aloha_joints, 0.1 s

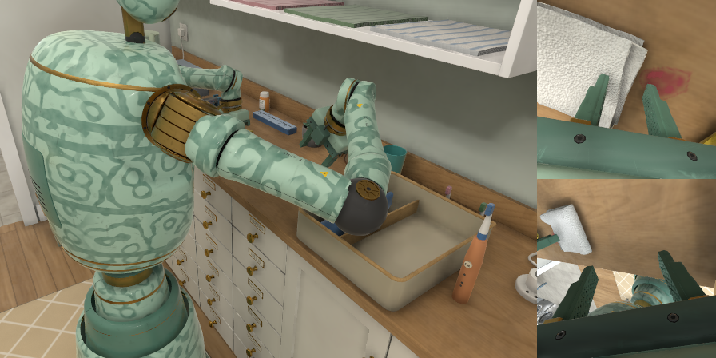R joints 68 57 -49 118 -111 100 22, 438 -179 149, -1 53 -85, 3 -85 -53, 70. L joints 71 48 -71 120 108 -106 107, 426 162 38, 2 -17 -98, -9 98 -17, 40. Torso joints 276. Base. Camera -200 -855 600, 52 70 -49, 81 -58 3
[1.238, 0.829, -1.233, 2.093, 1.887, -1.846, 1.865, 0.37, 1.185, 0.994, -0.860, 2.051, -1.936, 1.748, 0.392, 0.64, 0.276, 0.000, 0.000, 0.000]

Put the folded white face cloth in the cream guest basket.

[1.266, 0.836, -1.233, 2.103, 1.922, -1.861, 1.880, 0.37, 1.185, 0.994, -0.860, 2.052, -1.936, 1.748, 0.392, 0.64, 0.276, 0.000, 0.000, 0.000]
